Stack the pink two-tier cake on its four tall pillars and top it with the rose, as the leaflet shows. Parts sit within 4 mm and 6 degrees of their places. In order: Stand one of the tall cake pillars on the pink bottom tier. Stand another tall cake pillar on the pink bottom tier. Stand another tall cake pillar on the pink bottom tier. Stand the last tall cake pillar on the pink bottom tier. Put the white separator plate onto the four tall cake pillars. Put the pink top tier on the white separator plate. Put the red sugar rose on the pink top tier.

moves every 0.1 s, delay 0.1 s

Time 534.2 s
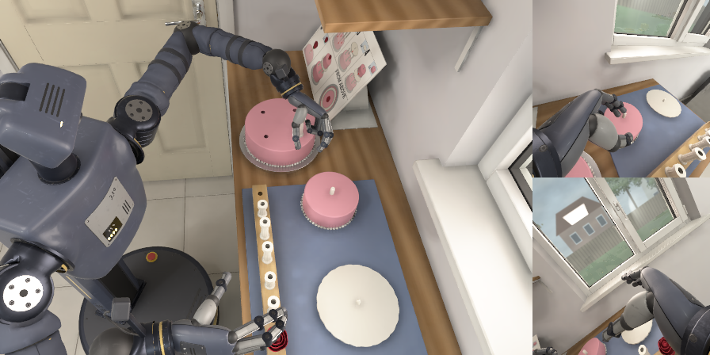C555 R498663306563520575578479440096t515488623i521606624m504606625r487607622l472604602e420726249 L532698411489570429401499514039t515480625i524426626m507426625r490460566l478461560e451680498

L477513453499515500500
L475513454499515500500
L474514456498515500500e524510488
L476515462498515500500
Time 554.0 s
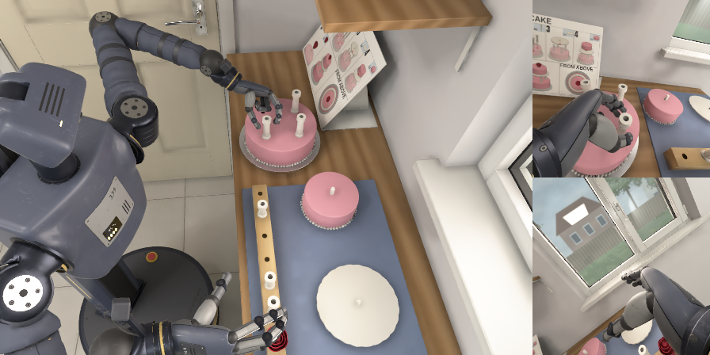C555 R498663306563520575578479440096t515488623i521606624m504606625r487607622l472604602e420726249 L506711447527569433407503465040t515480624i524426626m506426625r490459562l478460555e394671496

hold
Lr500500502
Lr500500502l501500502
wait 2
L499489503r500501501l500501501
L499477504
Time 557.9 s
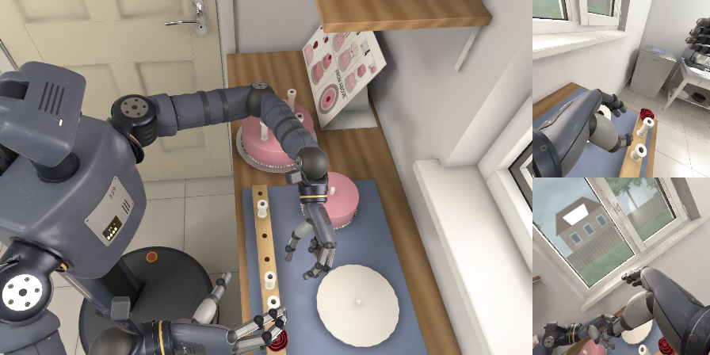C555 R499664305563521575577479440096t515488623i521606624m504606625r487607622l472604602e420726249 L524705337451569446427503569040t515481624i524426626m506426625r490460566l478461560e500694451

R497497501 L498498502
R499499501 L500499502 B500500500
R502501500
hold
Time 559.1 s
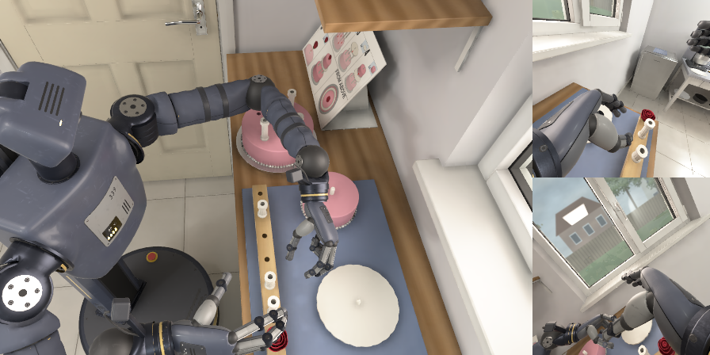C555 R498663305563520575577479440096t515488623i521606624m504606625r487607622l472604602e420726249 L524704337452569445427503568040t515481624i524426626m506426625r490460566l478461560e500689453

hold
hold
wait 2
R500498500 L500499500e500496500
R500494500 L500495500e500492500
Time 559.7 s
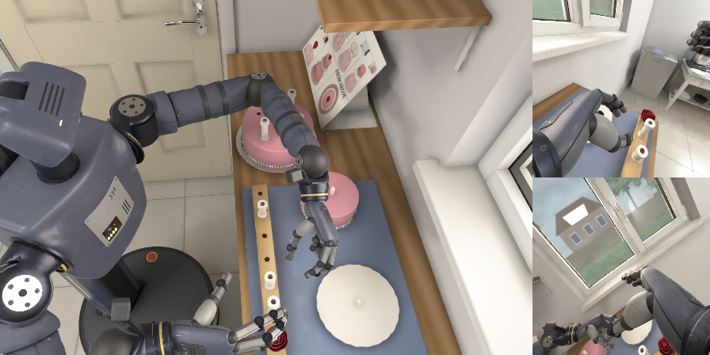C555 R498663305563520575577479440096t515488623i521606624m504606625r487607622l472604602e420726249 L524704337452569445427503568040t515481624i524426626m506426625r490460566l478461560e500687454

R500489500e500489500 L500489500e500487501
R499484501e501485500 L499484500e500483500
R499479500e502479500 L500478500e500479500
R500474500e503475499 L500473500e500477500
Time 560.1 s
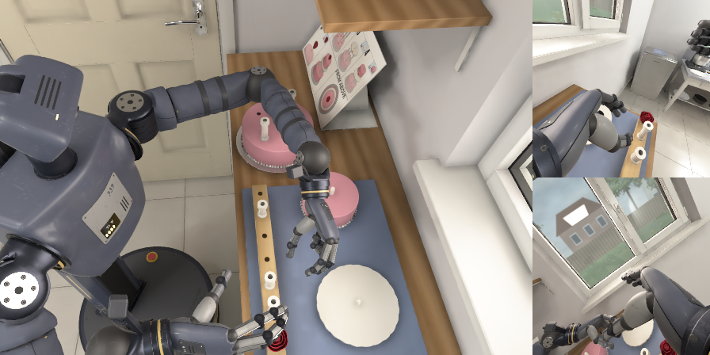C555 R499659305563520575577479440096t515488623i521606624m504606625r487607622l472604602e420722249 L524700337452569445427503568040t515481624i524426626m506426625r490460566l478461560e500682454

R500474500e503474499 L500473500e500477500
R500477500e501477500 L500477500e500478500
R500480500e499479500 L500480500e500479500
R500479500e500479500 L500480500e500479500
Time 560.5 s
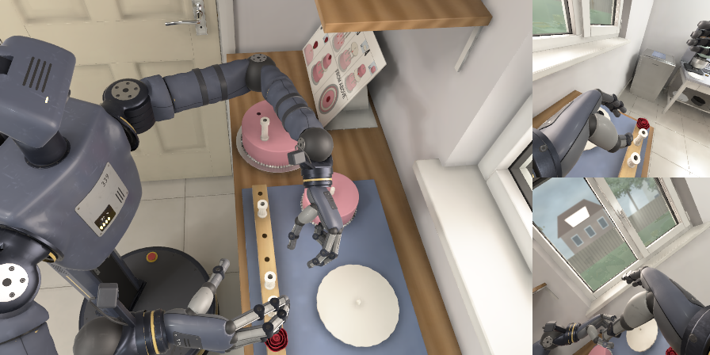C555 R498648305563520575577479440096t515488623i521606624m504606625r487607622l472604602e421711249 L524688337452569445427503568040t515481624i524426626m506426625r490460566l478461560e500672454

R500479500e501479500 L500479500e500479500
R500480500e500480500 L500479500e500480500
R500481500e499481500 L500481501e500481500
R499480500e500480500 L500480500e500481500
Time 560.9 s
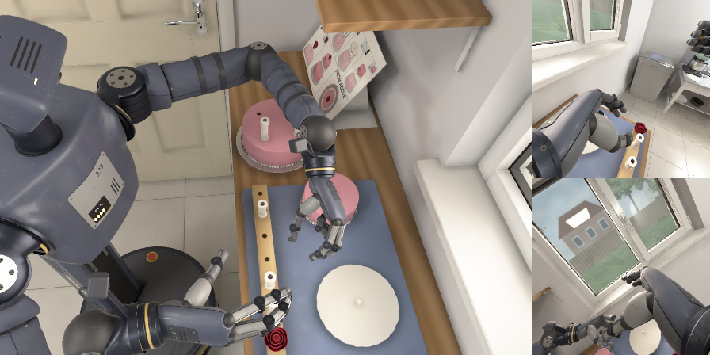C555 R499639305563520575577479440096t515488623i521606624m504606625r487607622l472604602e421702249 L524680337452569445427503568040t515481624i524426626m506426625r490460566l478461560e500663454

R499480500e500481500 L499481500e500481500
R500481500e499481501 L499481500e500481500
R500480500e499480500 L500480500e500479500
R500479500e500479500 L500479500e500479500
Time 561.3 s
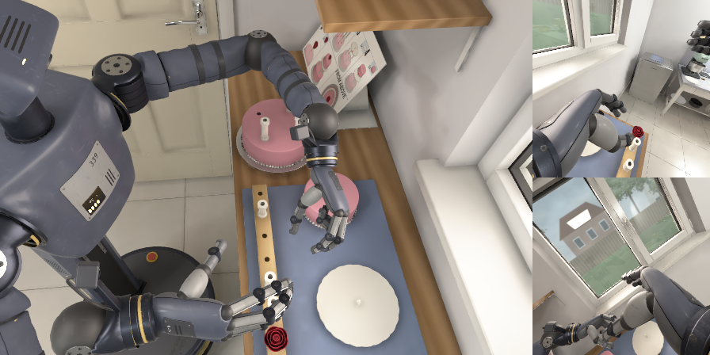C555 R499631305563520575577479440096t515488623i521606624m504606625r487607622l472604602e421694249 L524671337452569445427503568040t515481624i524426626m506426625r490460566l478461560e500655454

R500479500e500479500 L500479500e500479500
R500480500e500479500 L500480500e500479500
R500481500e499481500 L500481500e500480500
R500480500e500480500 L500480500e500480500
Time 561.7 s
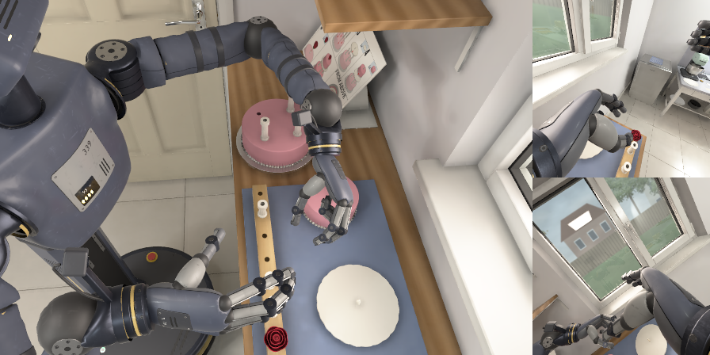C555 R499622305563520575577479440096t515488623i521606624m504606625r487607622l472604602e421685249 L524662337452569445427503568040t515481624i524426626m506426625r490460566l478461560e500645454

R500481500e499481501 L500481500e500481500
R499485500e496484502 L500485501e500482501
R499491501e496490501 L499491500e499487501
L499496500
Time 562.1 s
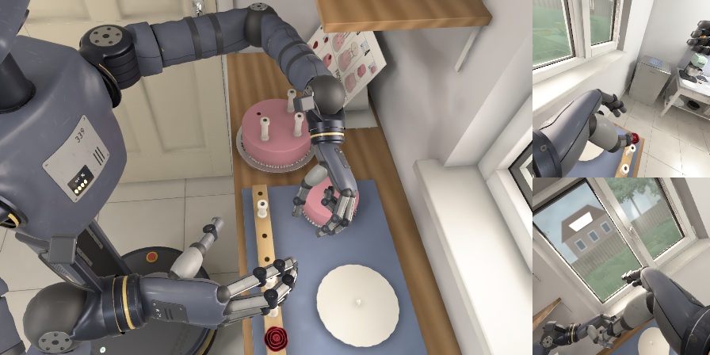C555 R499614305563521575577479440096t515488623i521606624m504606625r487607622l472604602e420677249 L524655337452569445427503568040t515481624i524426626m506426625r490460566l478461560e500637454

R500499500
L501499500
hold
hold
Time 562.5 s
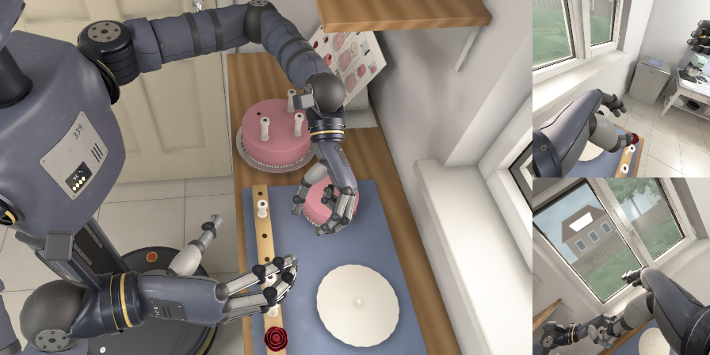C555 R498613305563520575577479440096t515488623i521606624m504606625r487607622l472604602e419676249 L524654337452569445427503568040t515481624i524426626m506426625r490460566l478461560e500636454

hold
L499501499
L497505496500501499500e501506497
L495510493501503499500e502515493
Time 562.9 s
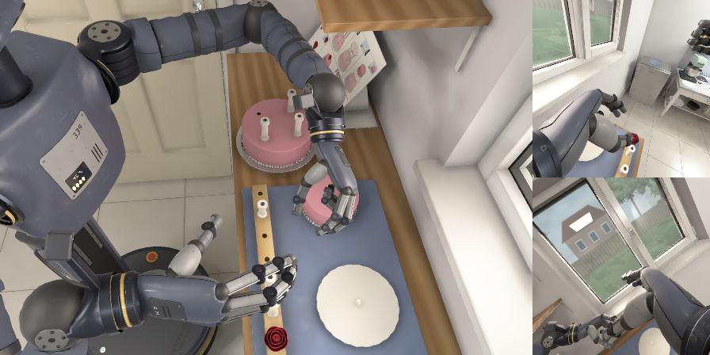C555 R498613305563520575577479440096t515488623i521606624m504606625r487607622l472604602e420676249 L524654337452569445427503568040t515481624i524426626m506426625r490460566l478461560e500636454

L493515490501504499500e502521491
L491519488500504499500e501527489
R500500500 L490523487500503498500e500531487
L490525487500503498500e497538486
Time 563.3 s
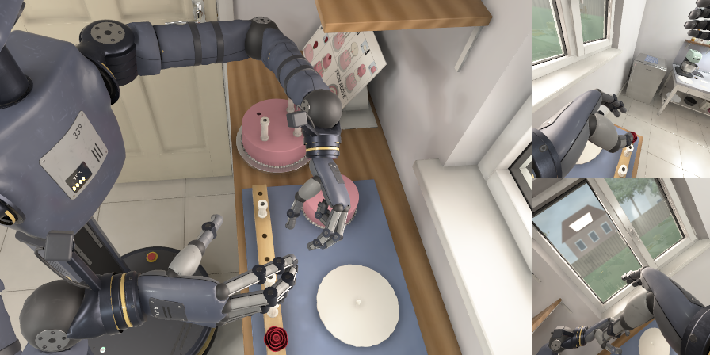C555 R498613305563520575577479440096t515488623i521606624m504606625r487607622l472604602e419676249 L520661332451570448431504572040t515481624i524426626m506426625r490460566l478461560e501644450

L490527487499502499500e494543484
L492529488e490546484
L494530490499499500500e486547483
L496530494499497501500e481548486
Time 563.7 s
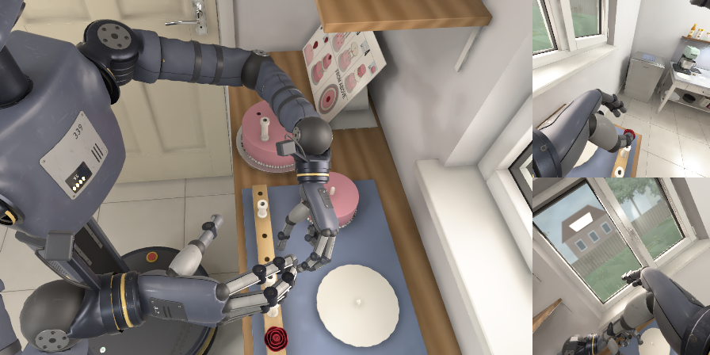C555 R499613305563520575577479440096t515488623i521606624m504606625r487607622l472604602e420676249 L517673327450570449432506573040t515481624i524426626m506426625r490460566l478461560e499662443

L498531497499495502500e477546488
L499531500499494502500e475542489
L500530503500494503500e474537491
L501528505501494503500e475531492
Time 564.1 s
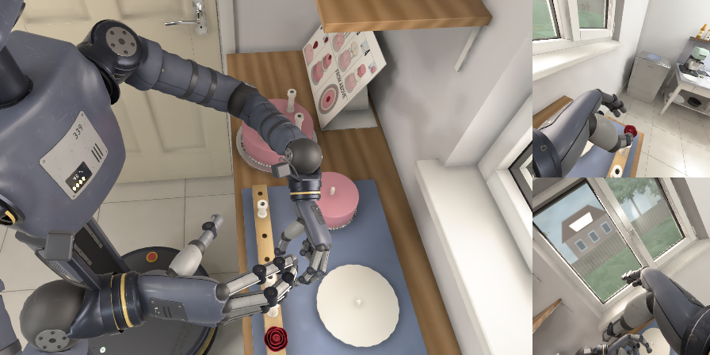C555 R499613305563520575577479440096t515488623i521606624m504606625r487607622l472604602e420676249 L516686326452568445427504568040t515481624i524426626m506426625r490460566l478461560e490681438

L502524506501494503500e478525494
L501519505501495502500e482519496
L500514504501497501500e487513497
L500507503
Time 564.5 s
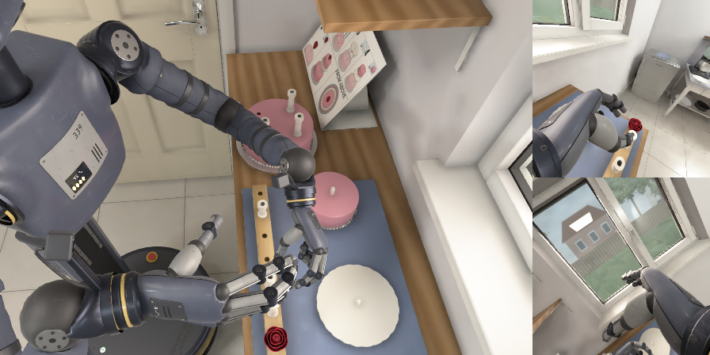C555 R499613305563520575577479440096t515488623i521606624m504606625r487607622l472604602e419676249 L517696328454567442422500562040t515481624i524426626m506426625r490460566l478461560e480692435

L500503501500499500500
L500500500
hold
hold
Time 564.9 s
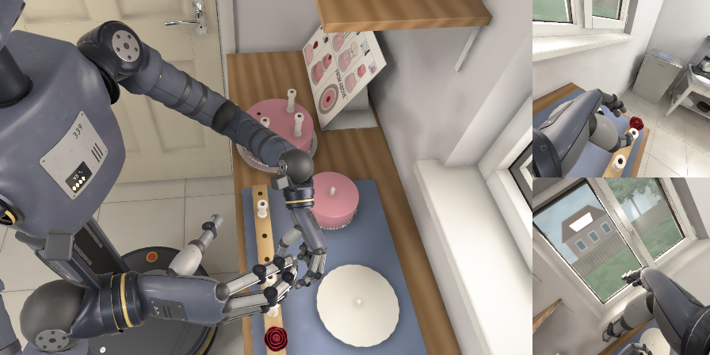C555 R499613305563520575577479440096t515488623i521606624m504606625r487607622l472604602e419676249 L517697329454567441421500562040t515481624i524426626m506426625r490460566l478461560e478694435

L499508500500499500500
L498517500500498500500
L496524497500497500500
L494525495500497500500
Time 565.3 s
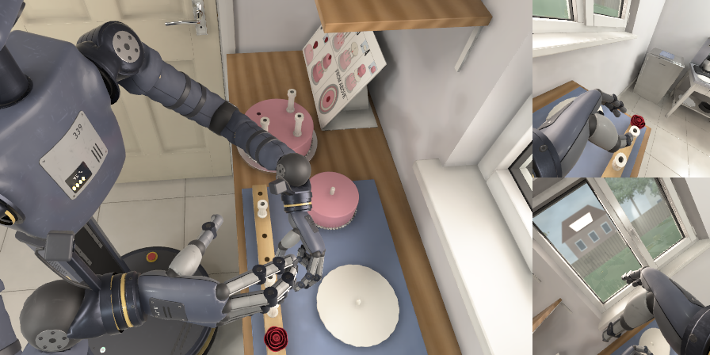C555 R499613305563520575577479440096t515488623i521606624m504606625r487607622l472604602e419676249 L516702329456567441420500560040t515481624i524426626m506426625r490460566l478461560e477695435

L494524494501497500500
L495519495501497500500
L497511498
L499504500
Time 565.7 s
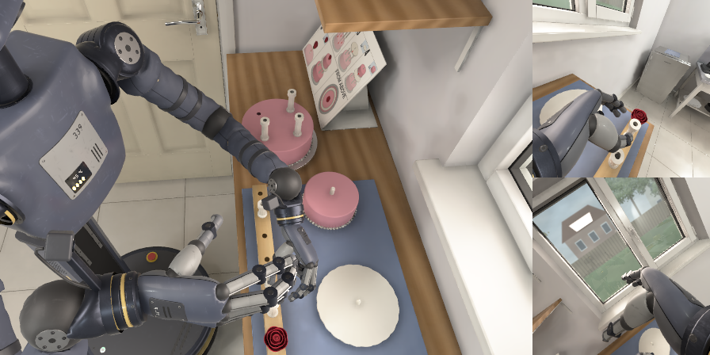C555 R498613305563520575577479440096t515488623i521606624m504606625r487607622l472604602e419676249 L514711326458567439418500557040t515481624i524426626m506426625r490460566l478461560e472699435

hold
L500500500
L499500499
L497504495500499500500
L493509491499499500500
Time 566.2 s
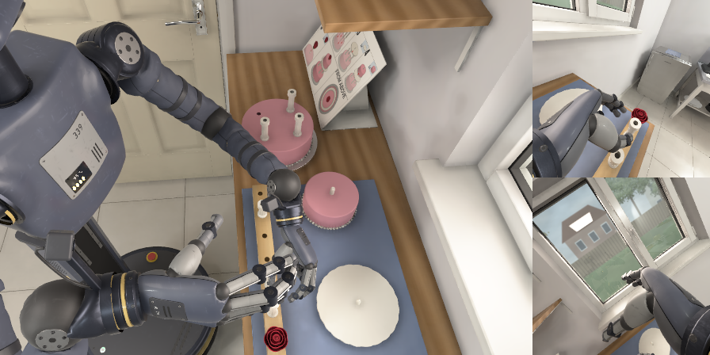C555 R499613305563520575577479440096t515488623i521606624m504606625r487607622l472604602e419676249 L514712326458567439417500556040t515481624i524426626m506426625r490460566l478461560e471700435

L492512490
L493511490t500496500i500506499m500504500
L494509492t500495500i500507499m500505500
L495507494t500495500m500505500
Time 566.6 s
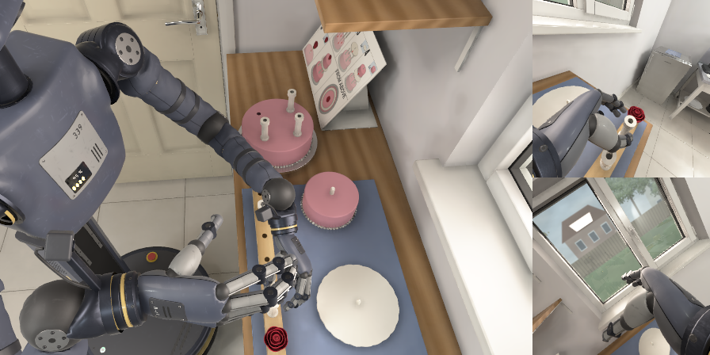C555 R498613305563520575577479440096t515488623i521606624m504606625r487607622l472604602e419676249 L511716322459567438417500556038t515480624i524427626m506427625r490460566l478461560e469702432

L497505496t500496500i500504500m500505500
L498503498t500496500i500504500m500505500
L499501499t500496500i500504500m500505500
Lt500496500i500504500m500505500
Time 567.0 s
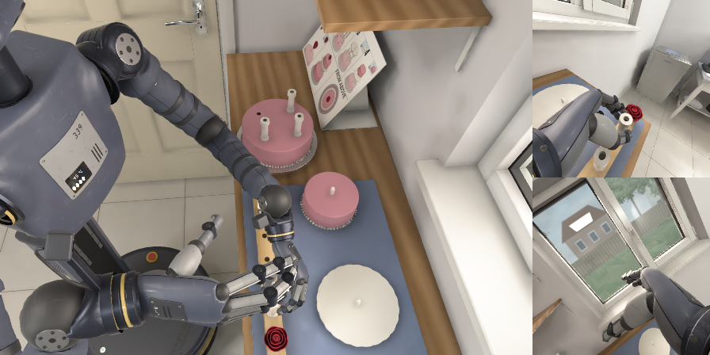C555 R499613305563520575577479440096t515488623i521606624m504606625r487607622l472604602e419676249 L510718320459567438417500556025t515474624i524434625m506434625r490460566l478461560e468703431

Lt500495500i500504500m500505500
Lt500495500i500504500m500505500
Lt500501500i499500500m500505500
Lt500498500i499501500m500501500
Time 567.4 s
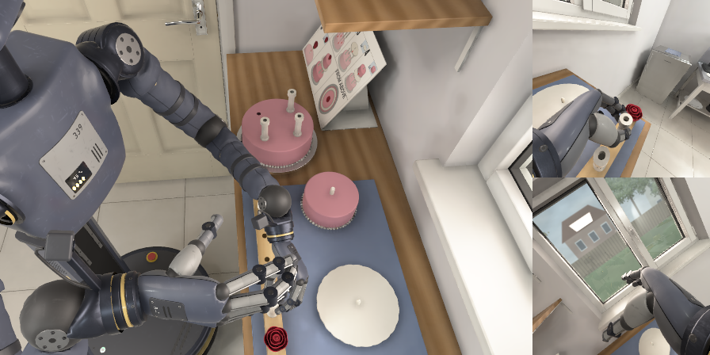C555 R499613305563520575577479440096t515488623i521606624m504606625r487607622l472604602e419676249 L510718320459567438417500556017t515470625i524438625m506440625r490460566l478461560e468703430

Lt501492498i499503499m500502499r500500499l501499499
Lt501485496i499506498m500504497r500500497l501499497
L500499500t501484495i499508498m500506497
L500495500m500507497r500500497l501500497
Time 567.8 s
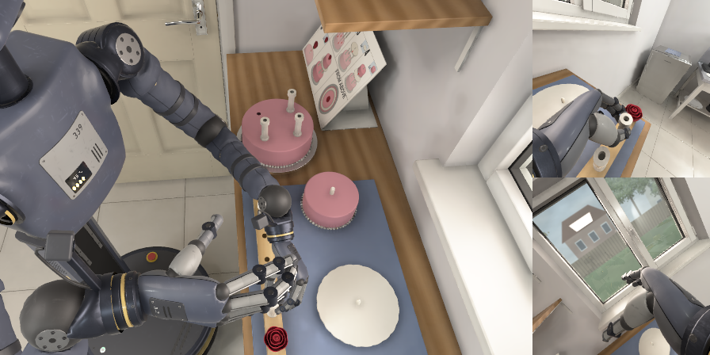C555 R499613305563520575577479440096t515488623i521606624m504606625r487607622l472604602e419676249 L510718320459567438417500556015t515469624i524438625m506440625r490460565l479461558e468703430

L500490500i499508498r500500497l501500498
L500480500l500500498
L500470501r500500497l500500498
L501459506500499500500
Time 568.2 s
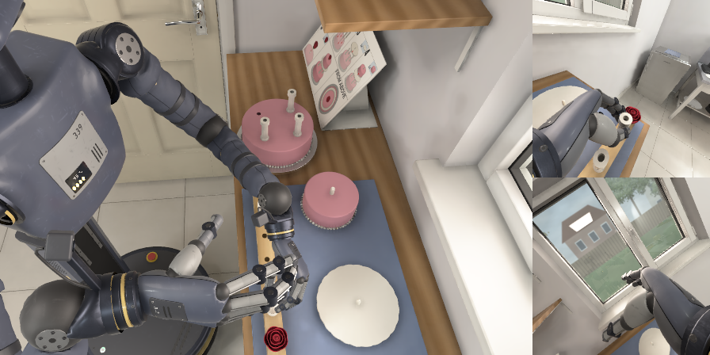C555 R499613305563520575577479440096t515488623i521606624m504606625r487607622l472604602e419676249 L510714320459567438417500556014t515468624i524438626m507441625r490460561l479460555e469702430

L503453513500498500500r500499497l500499498
L505453524500495500500
L506457534500493500500
L506463542500491501500t502487496r500499498l500499498
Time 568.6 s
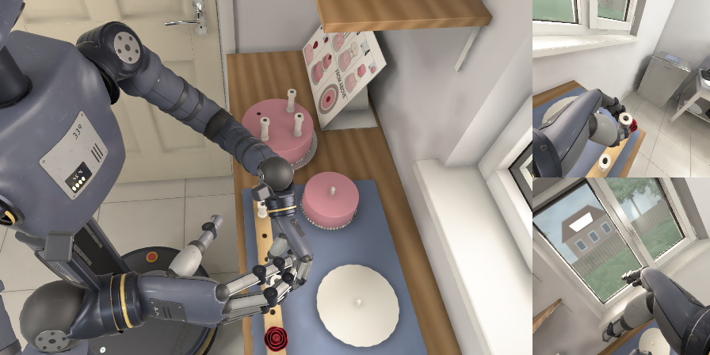C555 R499613305563520575577479440096t515488623i521606624m504606625r487607622l472604602e419676249 L511695325461567437415500552014t515468624i524438626m507441625r490459558l478460553e474698433

L506467546500490501500
L506472549501489500500
L505475551501488500500r500499499
L504478553500488501500
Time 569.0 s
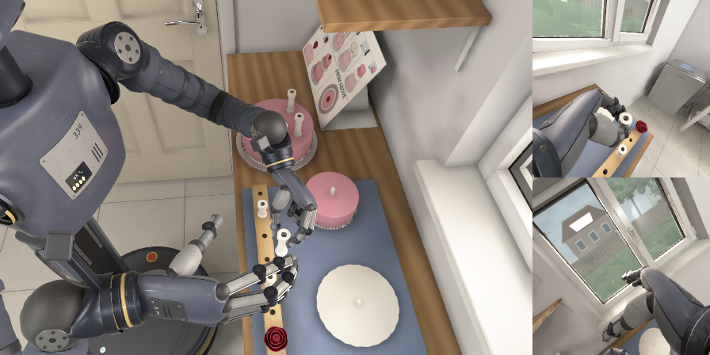C555 R499613305563520575577479440096t515488623i521606624m504606625r487607622l472604602e419676249 L514681344471567432408500539014t515468624i524438626m507441625r490459557l478459551e474694446

L502481553500489501500
L501483554500489500500
L501485555500489500500
L500488556500489501500
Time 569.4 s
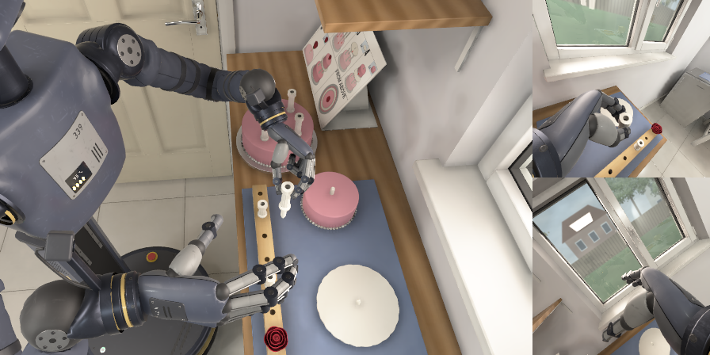C555 R499613305563520575577479440096t515488623i521606624m504606625r487607622l472604602e419676249 L516672367484567428402500522014t515468624i524438626m507441625r490458556l478459551e467689463

L498490556500489501500e465488536
L497492556501489500500e461493528
L496495557501489500500e458499520
L495497557500488501500e456506512
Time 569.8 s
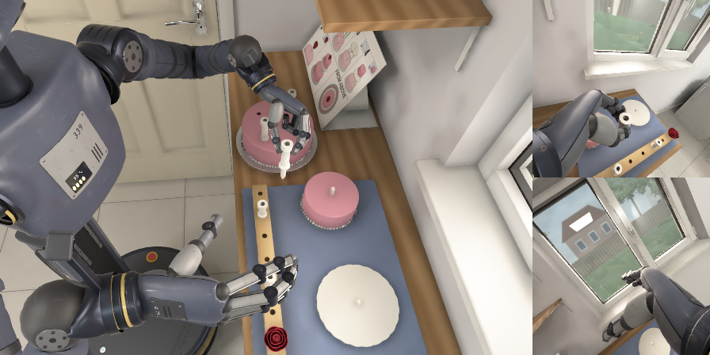C555 R499613306563520575577479440096t515488623i521606624m504606625r487607622l472604602e419676249 L516667391496567426400500505014t515468624i524438626m507441625r490458556l478459551e453684478

L494500557500488501500e456511503
L493502557501489500500
L491505556501489500500
L490508556500488501500
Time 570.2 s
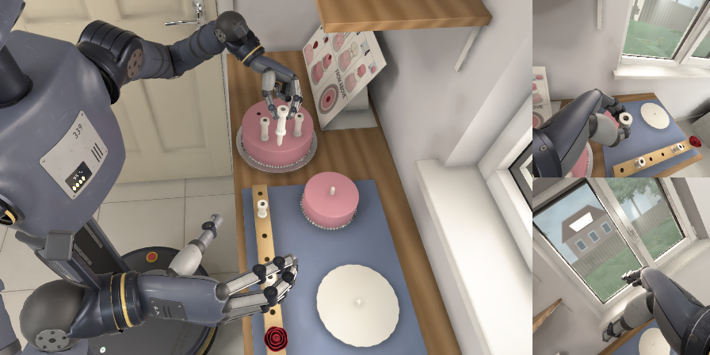C555 R499613305563520575577479440096t515488623i521606624m504606625r487607622l472604602e419676249 L514666415509568427401499488014t515468624i524438626m507441625r490458556l478459551e434688481

L489510556500488501500
L487513555501488500500
L486517554501488500500
L485521552500488501500
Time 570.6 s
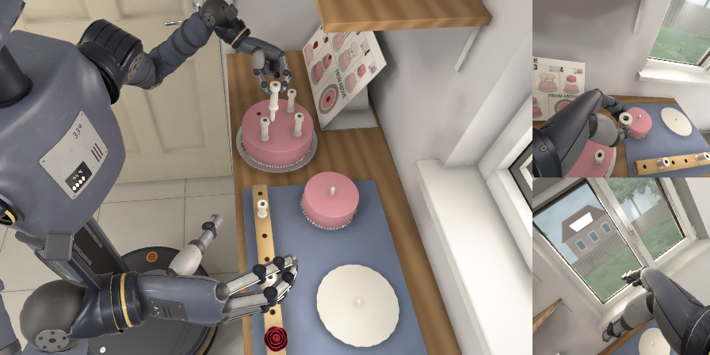C555 R499613305563520575577479440096t515488623i521606624m504606625r487607622l472604602e419676249 L509670438521568430404499471014t515468624i524438626m507441625r490458556l478459551e418693476

L485525550500488501500
L484529546501488500500
L484532540501489500500
L487533530500489500500
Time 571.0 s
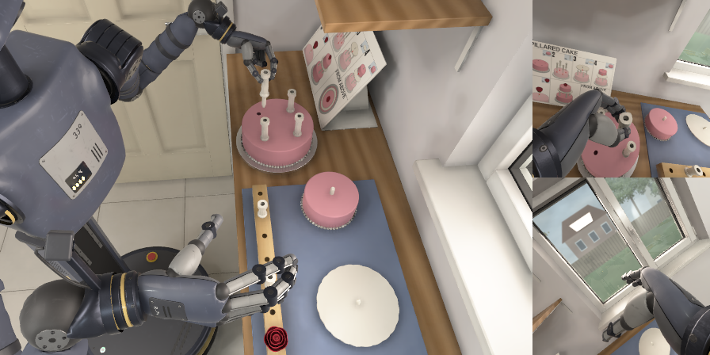C555 R498613306563520575577479440096t515488623i521606624m504606625r487607622l472604602e419676249 L503680459533568435411499454014t515468624i524438626m507441625r490458556l478459551e404697467

L490532521500489500500
L494527512501491501500
L497520505501494501500
L499511501500497500500
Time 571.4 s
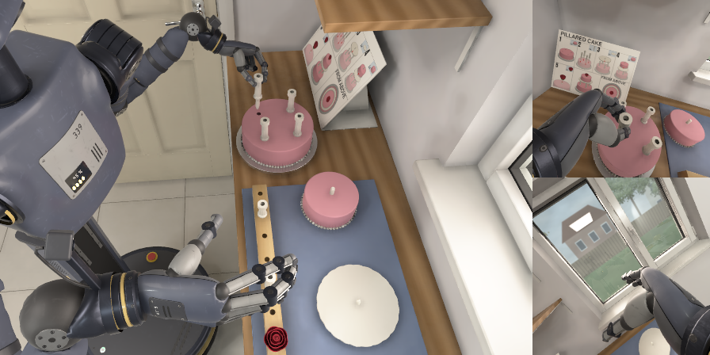C555 R498613305563520575577479440096t515488623i521606624m504606625r487607622l472604602e419676249 L499693469542568440419499442014t515468624i524438626m507441625r490458556l478459551e396701456

hold
hold
L500500500
hold
L501504500501500499500
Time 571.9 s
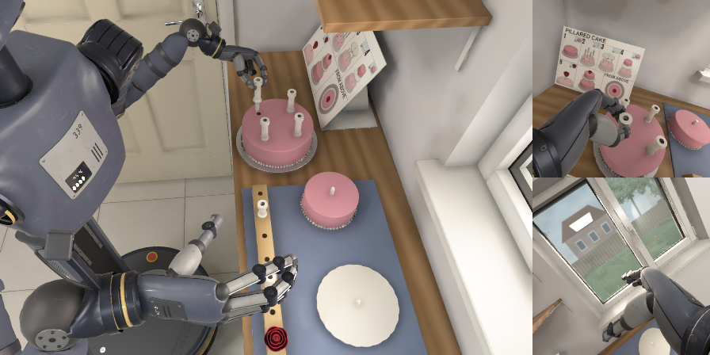C555 R498613306563520575577479440096t515488623i521606624m504606625r487607622l472604602e419676249 L499696470544568441420499440014t515468624i524438626m507441625r490458556l478459551e394702453

L501509500502500497500
L501513500
L500515500
L500519500
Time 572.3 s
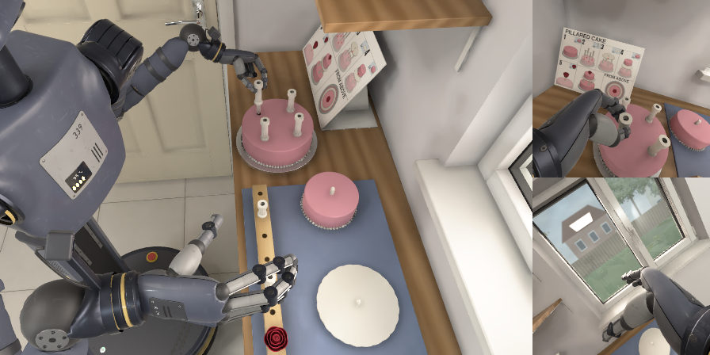C555 R499613305563520575577479440096t515488623i521606624m504606625r487607622l472604602e419676249 L499699470545568443420502440014t515468624i524438626m507441625r490458556l478459551e394703450

L500521500
L500520500
L500516500
L500511500
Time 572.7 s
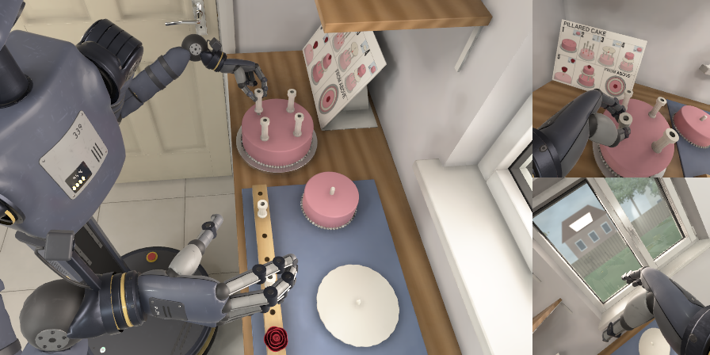C555 R499613305563520575577479440096t515488623i521606624m504606625r487607622l472604602e419676249 L500708470545568442420502440014t515468624i524438626m507441625r490458556l478459551e393704446

L500507500
hold
hold
Lt501490498i499506498m499505498r500499500
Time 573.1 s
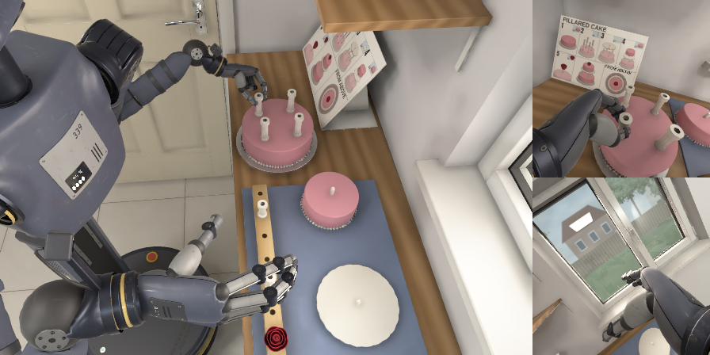C555 R498613305563520575577479440096t515488623i521606624m504606625r487607622l472604602e419676249 L500711470545568443420502440013t516468624i524439626m507441625r490458556l478459551e393704445

Lt500497499i500502499m500502499
Lt500501500i500499500m500499500r500501500
Lt500502500i500498500m500498500r500501500
L500500500t500503500i500497500m500496500
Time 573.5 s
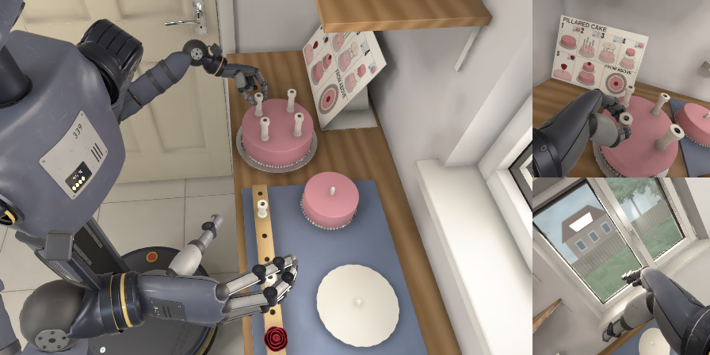C555 R498613305563520575577479440096t515488623i521606624m504606625r487607622l472604602e419676249 L500711470545568443420502440016t516470624i524437626m507440625r490458556l478459551e393704445

Lt500504500i500496500m500495500
Lt500510500i500489500m500487500r500500503l500500503
Lt499508500r500501504l500501503
Li500494500r500501507l501502506
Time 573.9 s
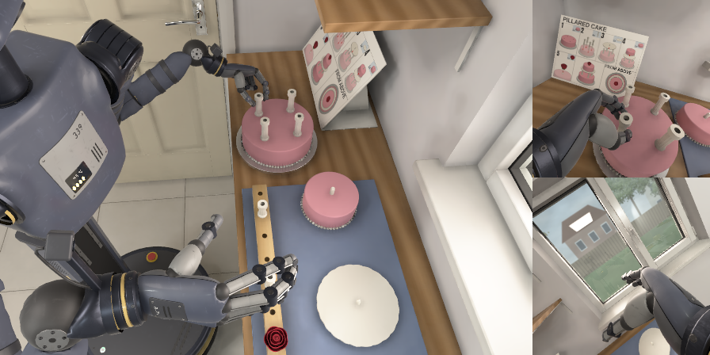C555 R499613305563520575577479440096t515488623i521606624m504606625r487607622l472604602e419676249 L500711470545568443420502440032t516477624i524429626m507430625r490458558l478459552e392704445

Lm500498500l500501504
Lt500501500r500500504
Ll500500502
Lr500500502l501501502
Ll501501502
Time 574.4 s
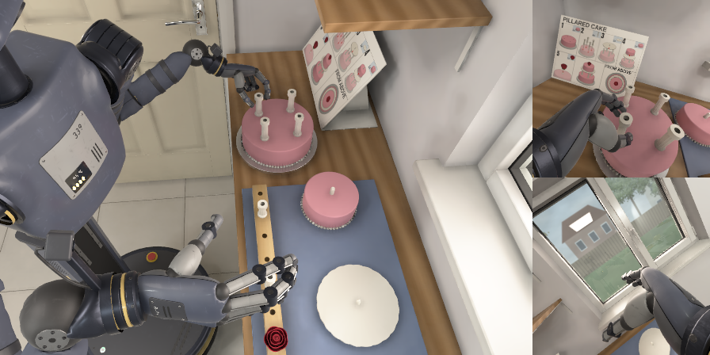C555 R498613305563520575577479440096t515488623i521606624m504606625r487607622l472604602e419676249 L500711470545568443420502440039t515480624i524426626m507426625r490459565l478461558e392704445

L500499500
hold
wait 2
L498490502
L497479504501501500500
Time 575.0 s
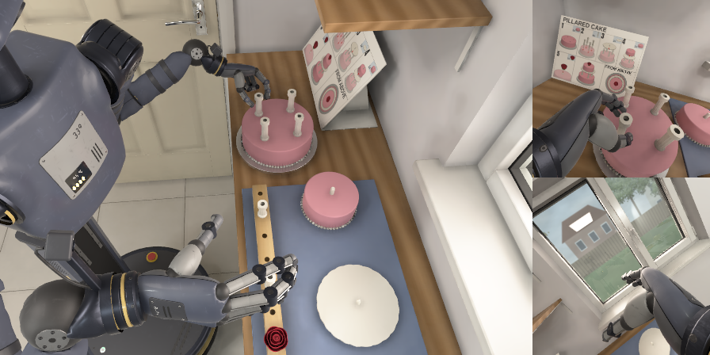C555 R498613305563520575577479440096t515488623i521606624m504606625r487607622l472604602e419676249 L500711470545568443420502440039t515480624i524426626m507426625r490459566l479461559e393704445

L502468502503505500500
L509463497504510500500
L512473488505513500500
L511489480505513500500e514497516
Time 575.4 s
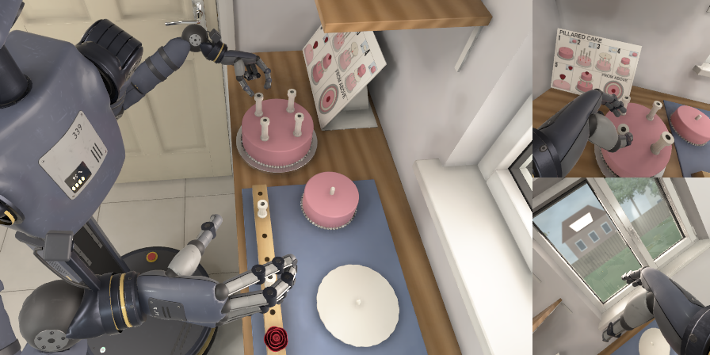C555 R498613305563520575577479440096t515488623i521606624m504606625r487607622l472604602e419676249 L500699470541570442416504446039t515480624i524426626m507426625r490459566l479461559e395701455

L509502475504513500500
L507507476504511500500
L503506485503507500500
hold
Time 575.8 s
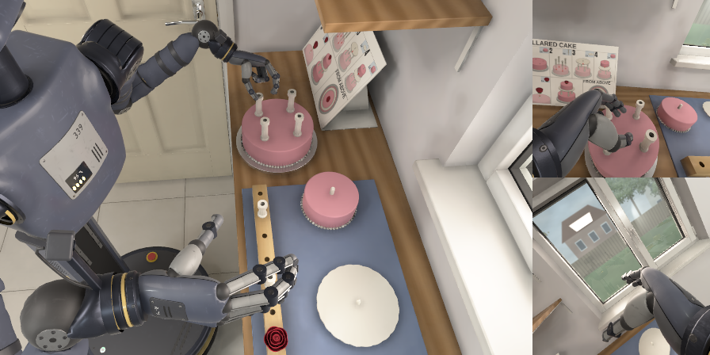C555 R499613305563520575577479440096t515488623i521606624m504606625r487607622l472604602e419676249 L504698461530575441408507462039t515480624i524426626m507426625r490459566l479461559e399701459

hold
hold
hold
Lt500504501i499495501m499504498
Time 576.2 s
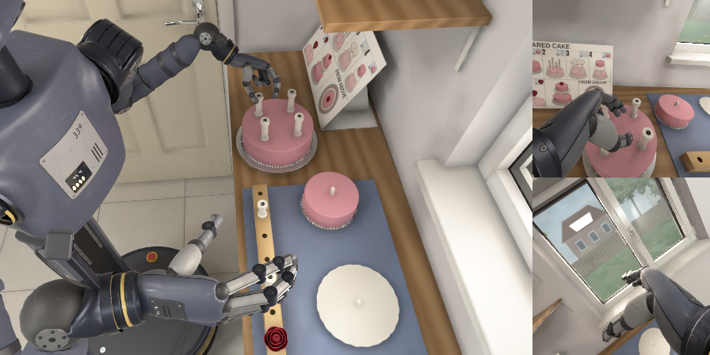C555 R498613306563520575577479440096t515488623i521606624m504606625r487607622l472604602e419676249 L504698460529575441407508465039t515480624i524426626m507426625r490459566l479461559e399701459

Lt500513502i497485502m499517488
Lt500523500i496479500m499529468
Lt500526498i495475497m500524459
Lt500519497i494483496m501512465
